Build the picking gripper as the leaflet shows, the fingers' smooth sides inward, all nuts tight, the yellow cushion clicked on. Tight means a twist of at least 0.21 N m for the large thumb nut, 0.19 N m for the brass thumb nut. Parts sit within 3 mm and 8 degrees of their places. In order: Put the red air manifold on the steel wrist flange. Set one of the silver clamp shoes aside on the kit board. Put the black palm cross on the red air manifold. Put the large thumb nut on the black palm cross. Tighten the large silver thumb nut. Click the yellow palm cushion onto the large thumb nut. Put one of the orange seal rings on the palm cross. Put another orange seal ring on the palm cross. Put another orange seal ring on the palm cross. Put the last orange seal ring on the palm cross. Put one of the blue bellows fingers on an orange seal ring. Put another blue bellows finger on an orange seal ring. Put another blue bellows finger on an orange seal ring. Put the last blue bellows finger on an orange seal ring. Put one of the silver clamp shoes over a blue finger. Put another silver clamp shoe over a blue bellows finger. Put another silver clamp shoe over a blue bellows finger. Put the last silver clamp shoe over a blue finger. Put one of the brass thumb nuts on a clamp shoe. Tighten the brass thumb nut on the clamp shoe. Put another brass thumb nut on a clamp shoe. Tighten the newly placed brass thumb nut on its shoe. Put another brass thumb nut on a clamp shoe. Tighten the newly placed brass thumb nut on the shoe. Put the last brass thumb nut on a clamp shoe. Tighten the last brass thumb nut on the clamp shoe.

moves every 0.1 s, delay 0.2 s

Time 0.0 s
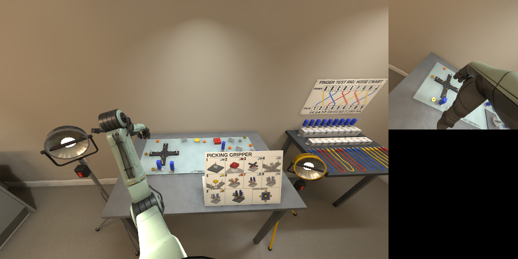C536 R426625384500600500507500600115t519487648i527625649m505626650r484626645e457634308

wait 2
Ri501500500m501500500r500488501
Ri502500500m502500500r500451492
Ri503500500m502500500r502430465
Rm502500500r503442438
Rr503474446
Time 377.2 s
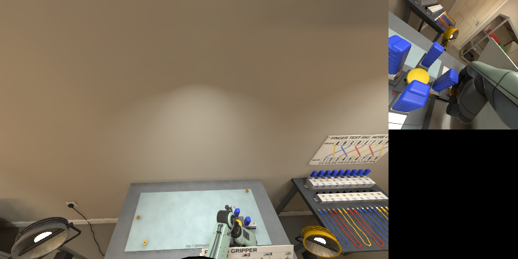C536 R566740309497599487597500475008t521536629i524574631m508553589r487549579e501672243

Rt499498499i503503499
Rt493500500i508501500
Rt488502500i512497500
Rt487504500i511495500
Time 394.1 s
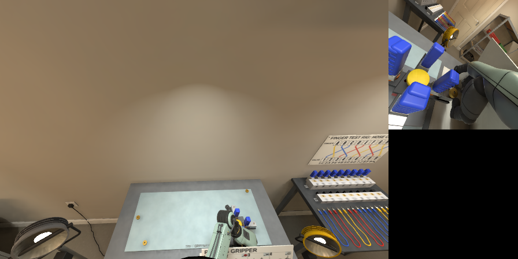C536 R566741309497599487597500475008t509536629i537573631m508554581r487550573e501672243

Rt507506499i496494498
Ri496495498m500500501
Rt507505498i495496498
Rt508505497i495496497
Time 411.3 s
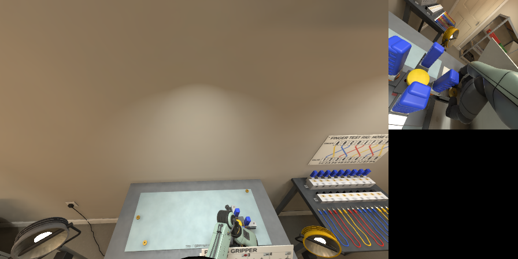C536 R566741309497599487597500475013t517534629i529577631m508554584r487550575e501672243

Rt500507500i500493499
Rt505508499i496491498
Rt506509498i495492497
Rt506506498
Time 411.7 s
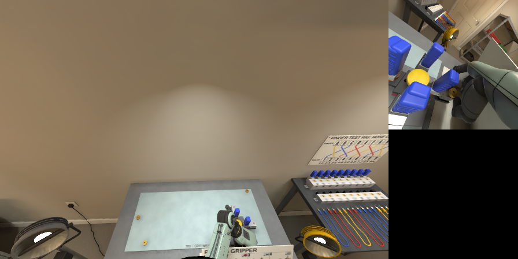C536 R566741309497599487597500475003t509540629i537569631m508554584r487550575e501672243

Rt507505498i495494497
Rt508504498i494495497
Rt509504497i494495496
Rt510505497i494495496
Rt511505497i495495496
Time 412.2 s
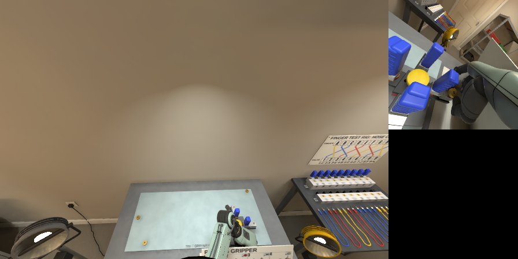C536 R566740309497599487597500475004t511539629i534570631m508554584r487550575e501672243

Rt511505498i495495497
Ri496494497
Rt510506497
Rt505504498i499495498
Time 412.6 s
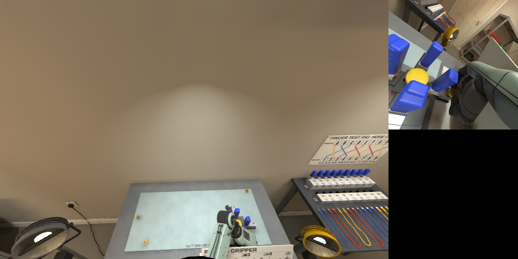C536 R566741309497599487597500475006t515538629i527572631m508554584r487550575e500672243

Rt504500499i500501499
Rt503497499i500504500
Ri500504500
hold
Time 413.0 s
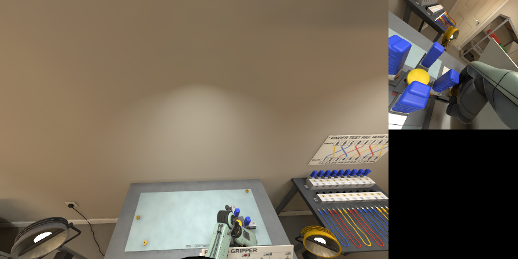C536 R566741309497599487597500476009t520536629i524574631m508554584r487550575e501672243

hold
hold
hold
Ri499502500m500499503r500499502
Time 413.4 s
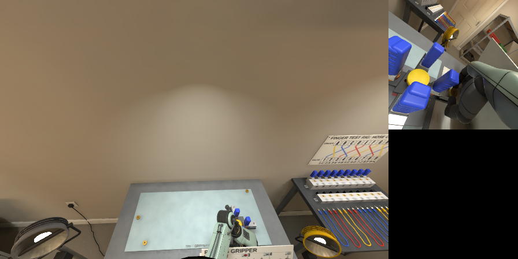C536 R566741309497599487597500475013t522533628i524577631m508554584r487550575e501672243

Rt500499500m500499505r500499505
Rm500499505
R500500500499500500500t500498500i500503499
R500500500499498500500
R500500500498495501500
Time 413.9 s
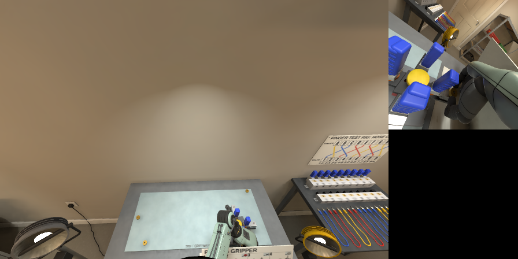C536 R566741309497599486597500475015t522532628i523580631m508553589r487549579e501672243

R500500500497492501500
R501500500496490500500
R501500500495488500500
R500500500496488501500
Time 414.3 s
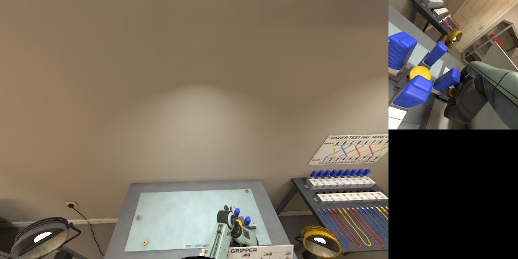C536 R566741309497598482599500484017t522531628i523582630m508553590r487549580e501672243

R500500501496489500500
R500500500497491500500
R500500500498494500500
R500500500499497500500
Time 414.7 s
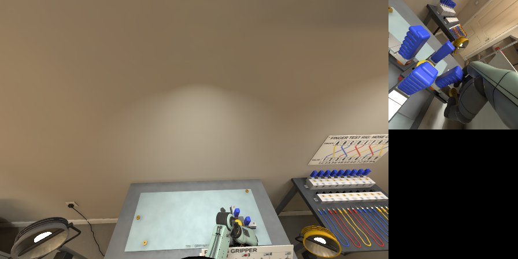C536 R566740309501597475600500501017t522531628i523582630m508553590r487549580e500672241

hold
R500500500500499500500
hold
hold
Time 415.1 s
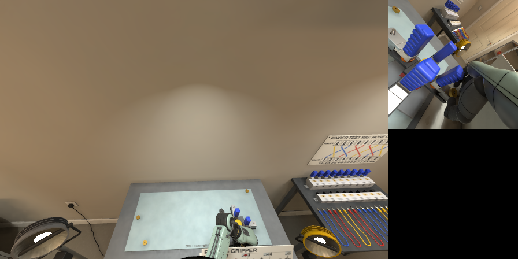C536 R566740309502597474600500506017t522531628i523582630m508553590r487549580e499672240

hold
Rt500503500i500497500
Rt500505500i500496500
Ri500496500
Rt500498500i500496500
Ri500496501
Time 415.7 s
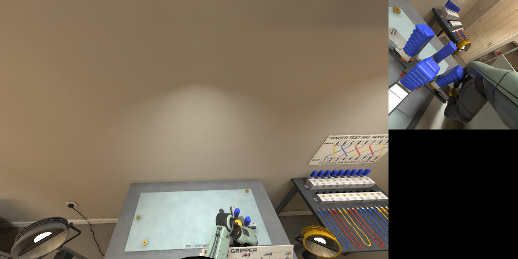C536 R566740309502597474600500506014t522533628i523579630m508553590r487549580e499672240

Ri500496501
Ri501495500
Ri501495500
Ri500499499
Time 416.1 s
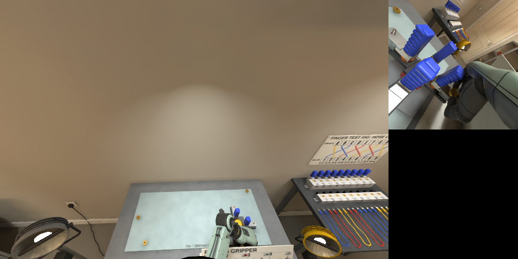C536 R566740309502597474600500506013t522532629i524575631m508553590r487549580e499672240

Rt500503499i500498498m500500499r500500499
Rt501506498i501495497m500499496r500500496
Rt500507498i501493497
Rm500500496r500500496
R500500500t500506498i501492497m500500496r500500497
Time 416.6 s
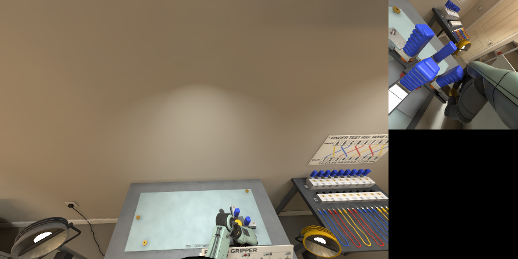C536 R566741309502597474600500506009t522534628i524572630m508553588r487549578e499672240

Rm500500496r500500497
Rm500500496r500501497
R500500500500503500500m500500496r500501497
R500500500500508500500
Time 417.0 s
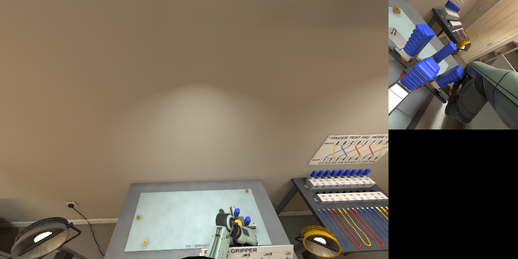C536 R566740309502597474600500506007t523536628i524573631m508552583r487549574e499672240

R500500500500512500500m500500497r500501497
R500500500500514500500
R500500500499514500500m500501498r500501497
R500500500499514500500
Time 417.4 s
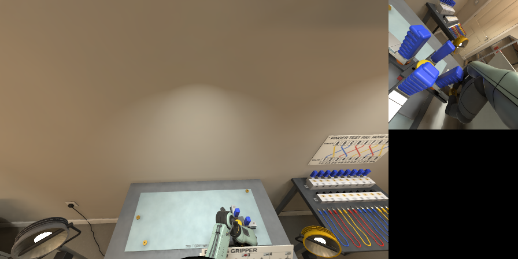C536 R566740309499597475600499496007t522536629i524573631m508552578r487550570e501672243

R500500500500511501500
R500500499500506501500
hold
hold
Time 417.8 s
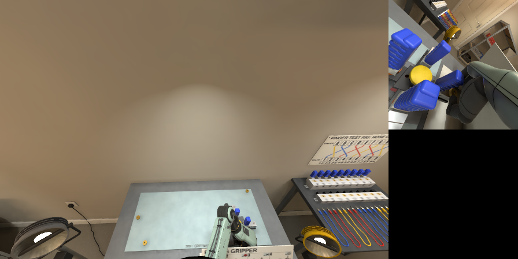C536 R566740309494597475597500477008t520536629i524572631m508553577r487551567e503672249

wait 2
Rt502503498i501495498
Rt500501500i500499500
Rt500499500i500501500
hold
Rt501499500i500501500
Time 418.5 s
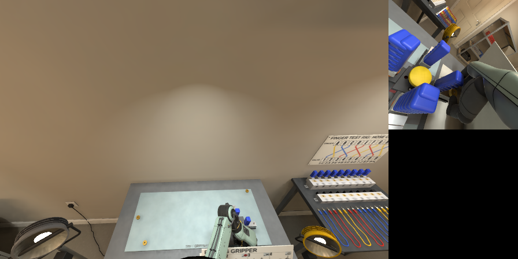C536 R566740309494597475597500475008t519536629i524573631m508553577r487551567e503672249

Rt501499500
Rt500495500i499504500
Rt502492501i499509499m500499506r500498505
Rt502495499m500498508r500497507
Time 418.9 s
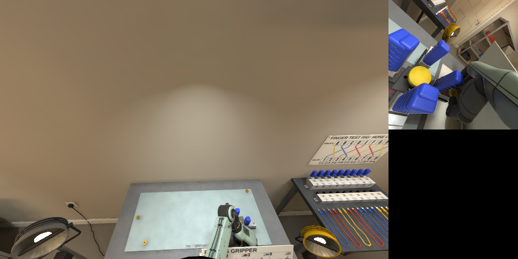C536 R566740309494597475597500475011t520534629i524575631m508553577r487551567e503672249

Rt502500499i500503500m500499509r500498509
R500500501501500499500t501503499m500501507r500499507
R500500500503500499500t501503500r500500505
R500500500504500499500
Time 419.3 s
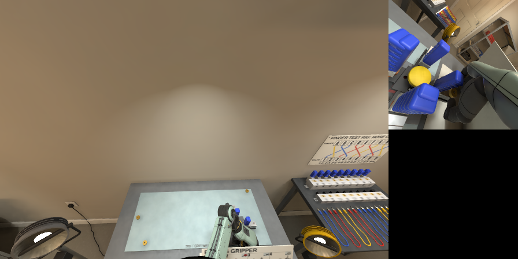C536 R566741309494597475597500475019t522529629i523582630m508552586r487548576e503672249

R500500500506500499500m500500501
R500500499507500498500
R500500499506500498500
hold
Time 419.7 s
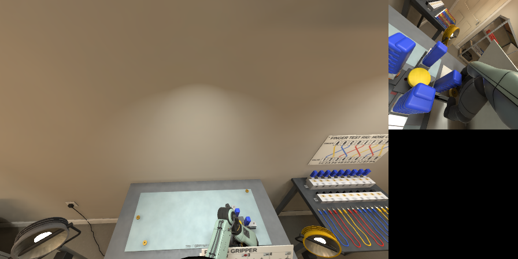C536 R566741309495598482597500475017t522531629i523582630m508553589r487548579e502672246

R500500500501500500500
hold
hold
hold
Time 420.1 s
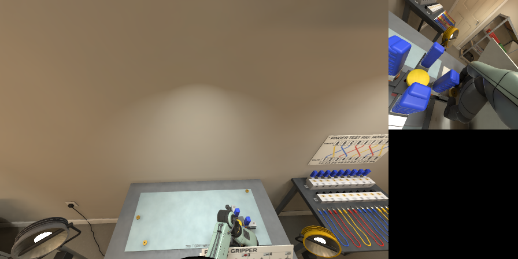C536 R566741309497599486597500475017t522531629i523582630m508553589r487548579e501672243

hold
Rt500503500i500497500
Rt500504500i500495500
Rt500504500i500495500
Rt500498500i501495500
Ri501495500
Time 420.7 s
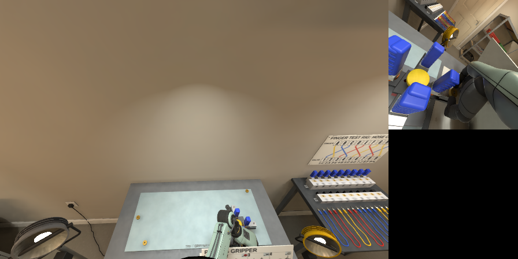C536 R566741309497599486597500475013t522533629i523578631m508553589r487548579e501672243

Ri501495500
Rt500500499i500499500
Rt500504498i500498498m500500499r500500499
Rt500507498i500496497m500500496r500500496
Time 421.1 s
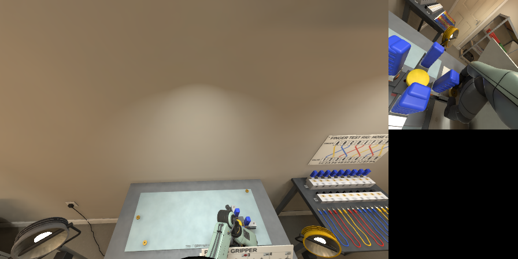C536 R566741309497599486597500475012t522531629i524573631m508553589r487548579e501672243

Rt500504499i500497498
Ri500496499m500500496r500500496
Ri501496499m500500496r500500497
Rt501502499m500500496r500500497
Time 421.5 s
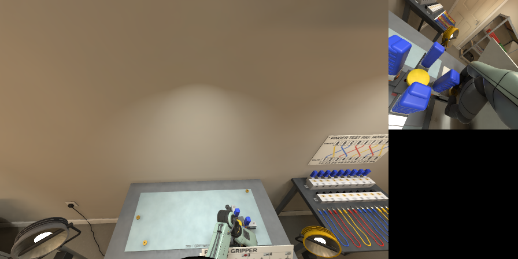C536 R566741309497599486597500475009t522535628i524573630m508553585r487548576e501672243

Ri501495498m500500496r500501497
Rt500503499m500500496r500501497
Ri501494498m500500496r500501497
Rt500504498i501494497r500501497
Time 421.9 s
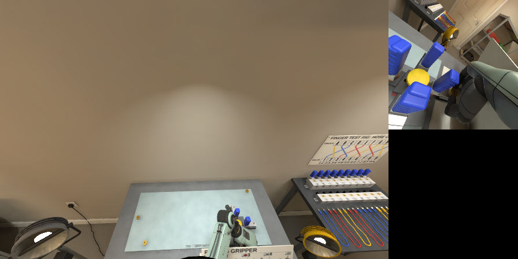C536 R566741309497599486597500475009t523535629i524573630m508553580r487549572e501672243

Rt500505498i501493497m500501498r500501498
Rt501505497r500502499
Rm500501499r500502499
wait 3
Rt501505498i501496498m500500501r500500501
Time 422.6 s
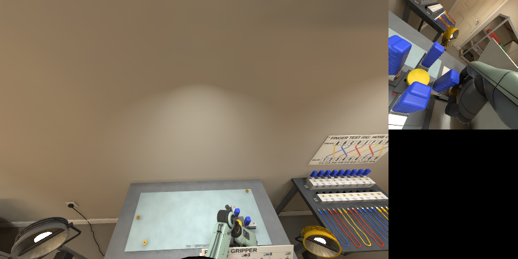C536 R566741309497599486597500475009t522536628i524573630m508554576r487552567e501672243

Rt500499500i500504500m500500503r500499502
Rt499497500i501505500r500499503
Rt495498500i505503500m500500503r500499503
Rt489501500i510499500m500500503r500500503
Rt487503500i512495500r500500502
Rt490505500i508494500m500500502
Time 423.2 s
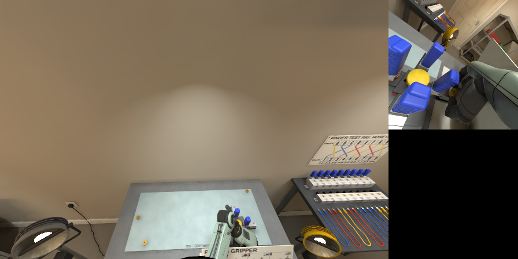C536 R566741309497599486597500475013t519533629i528578631m508554580r487551571e501672243

Rt497506499i502493499r500500501
Rt504509498i497491497m500500501
Rt507510498i494490497m500500501r500500501
Rt508507498i495493497
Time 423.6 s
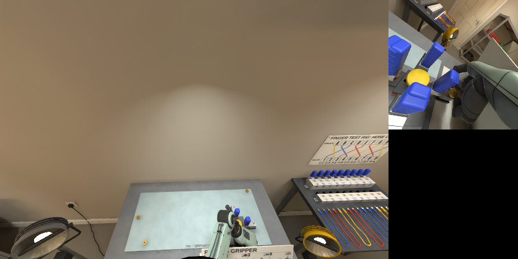C536 R566741309497599486597500475004t508539628i537570630m508554582r487551573e501672243

Rt508506498i495494497m500500501r500500501
Rt509506497i495494496
Rt509506497i494494496
Rt511506497i494494496m500500501
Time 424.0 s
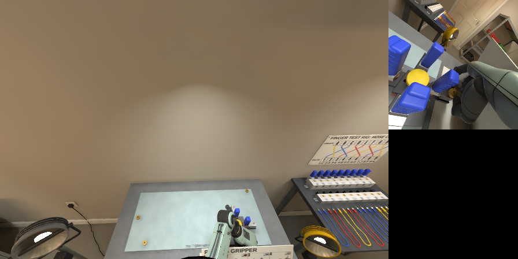C536 R566741309497599486597500475002t510540629i535569631m508554583r487551574e501672243

Rt512506497i494494496
Rt512506497i495494497
Rt512507497r500499501
Rt512507497
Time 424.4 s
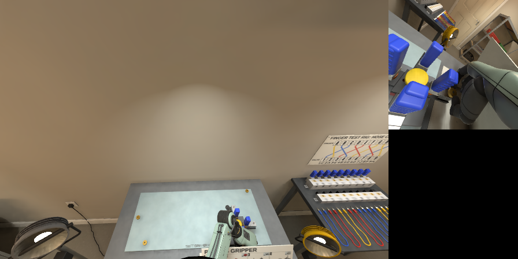C536 R566741309496599486597500475005t514538628i528571630m508554584r487551574e501672243

Rt509497500i498502500
Rt508496500i498505500
Rt507496500i498506500
Rt499498499i502503499
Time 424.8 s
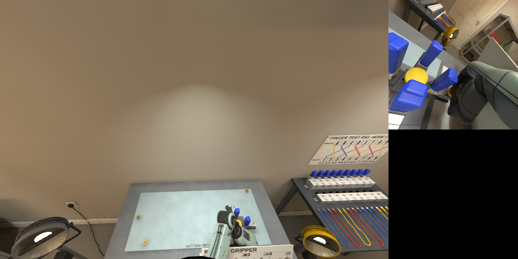C536 R566741309496599486597500475009t519536629i524573631m508554584r487550575e501672243

Rt491500500i508500500
Rt486502500i513496500
Rt487504500i512495500
Rt493506500i505494500
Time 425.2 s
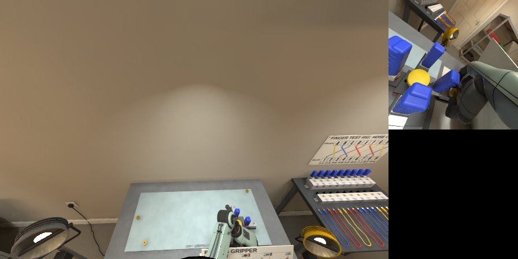C536 R566741309497599486597500475013t517533629i529577631m508554584r487550575e501672243

Rt501508499i499492498
Rt506510498i494490497
Rt508508498
hold
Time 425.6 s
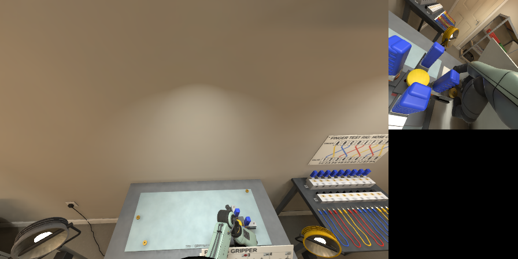C536 R566741309497599486597500475002t509540628i536569630m508554584r487550575e501672243

Rt508506498i495494497
Rt509505497i495494496
Rt510505497i494495496
Rt512505497i494494496
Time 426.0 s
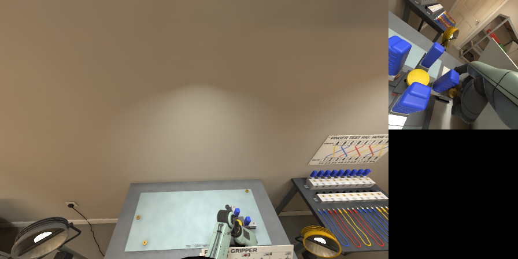C536 R566741309497599486597500475002t510540629i534569631m508554584r487550575e501672243

Rt513506497i494494496
Rt512506497i496494497
Rt511507497
Rt508498500i498502500
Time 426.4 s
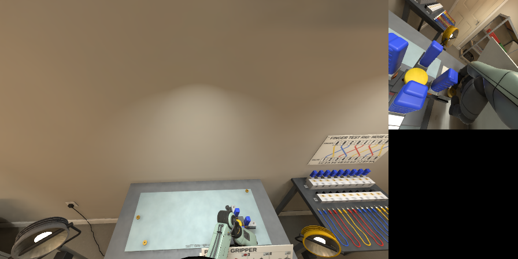C536 R566741309496599486597500475005t515538628i526571630m508554584r487550575e501672244

Rt508497500i499504500
Rt507495500i499506500
Rt503497499i501504500
Rt495499500i506502500
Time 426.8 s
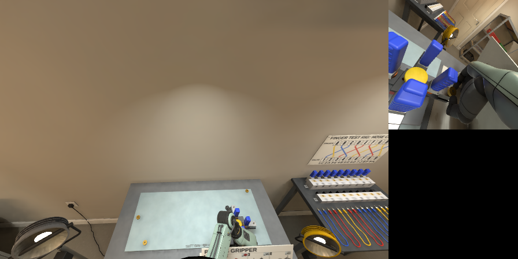C536 R566741309497599486597500475010t522535629i524575630m508554584r487550575e501672243

Rt488502500i511498500
Rt486504500i513495500
Rt490505500i508494500
Rt498507499i501493499
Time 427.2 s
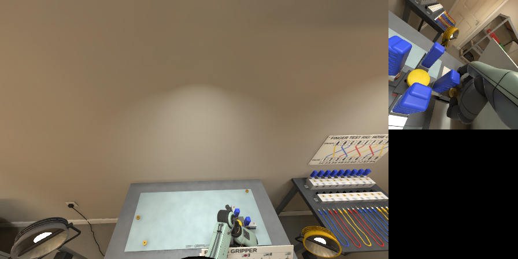C536 R566741309497599486597500475012t515534629i533576630m508554584r487550575e501672243

Rt504509498i495491497
Rt507510498i494490497
Rt507507499i495493498
Rt507506498i496494497
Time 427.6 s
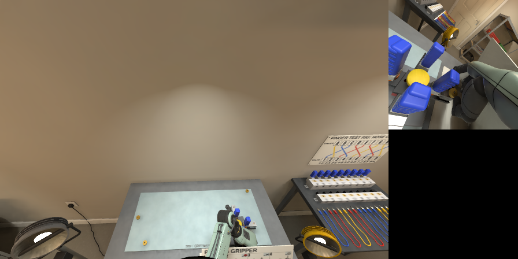C536 R566741309497599486597500475001t509541628i536568630m508554584r487550575e501672243

Rt508506497
Rt508506497i496494496
Rt509506497i495494496
Ri495495496
Rt510506497i495494496
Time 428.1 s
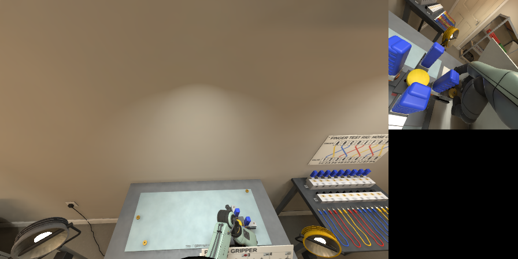C536 R566741309497599486597500475002t511540628i534569631m508554584r487550575e501672243

Rt510506497
Ri497494497
Rt503497500i500502500
Rt502496500i502505500
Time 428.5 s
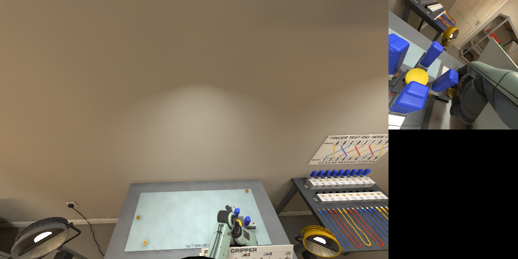C536 R566741309496599486597500475004t514539628i529571630m508554584r487550575e501672243

Rt502496501i503505500
Rt499498500i504502500
Rt495500500i505499500
Rt493502500i507497500
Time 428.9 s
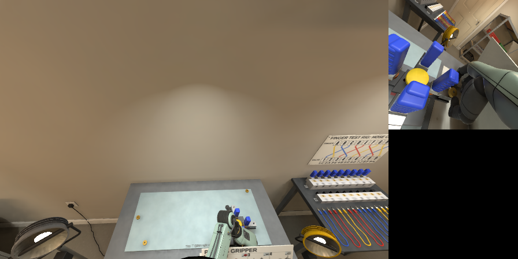C536 R566741309497599486597500475010t515535628i530575630m508554584r487550575e501672243

Rt494503500i505497500
Rt498505500i501495500
Rt503508499i496492498
Rt507510498i494490497
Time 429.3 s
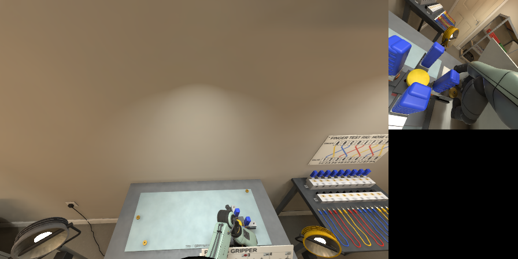C536 R566741309497599486597500475008t508536628i538573630m508554584r487550575e501672243

Rt508507498
Ri496494497
hold
hold
Rt507506498i496494497
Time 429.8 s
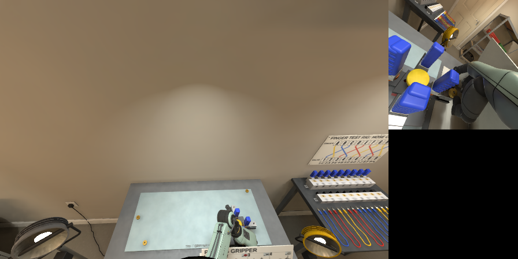C536 R566741309497599486597500475001t510540629i535568630m508554584r487550575e501672243

hold
Rt508506498
Ri496494496
hold
Rt502499500i500501500
Rt500497500i501503500
Rt500496500i503504500
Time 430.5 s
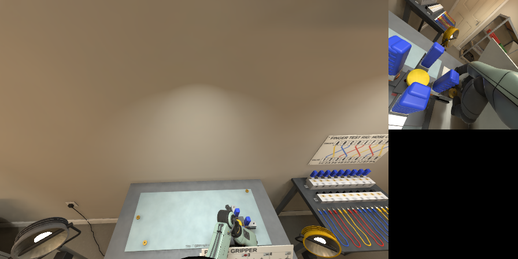C536 R566741309497599486597500475003t511540629i533570631m508554584r487550575e501672243

Rt499497500
Rt498499500i503500500
Rt497501500
Rt497502500
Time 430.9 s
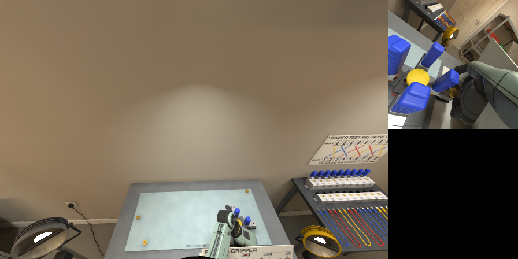C536 R566741309497599486597500475009t510536629i536574631m508554584r487550575e501672243

Rt499503499i500498499
Rt503506499i498494498
Rt507509498i495491497
Rt507509498i494491497
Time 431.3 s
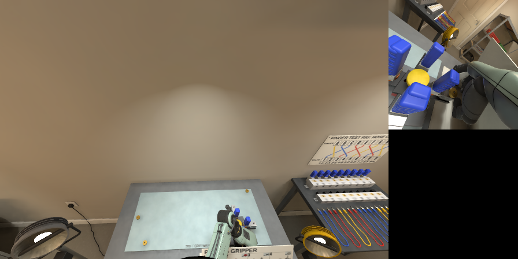C536 R566741309497599486597500475006t507538628i538572631m508554584r487550575e501672243

Rt507506499
Ri496494497
Rt507506498
hold
